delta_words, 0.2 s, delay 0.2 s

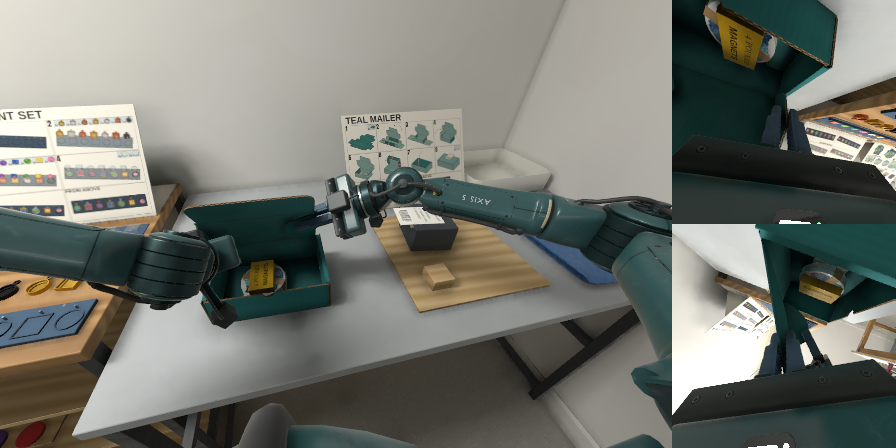R -69 296 396, -91 41 7, 20 57 -80, 8. L -232 328 321, -30 66 69, -90 4 -43, 10. Base. Camera 461, 0 61 79, 100 0 0

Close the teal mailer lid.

R down 1 tipaway 0 close 3 L right 3 up 19 near 19 tipaway 0 close 1 B500500500
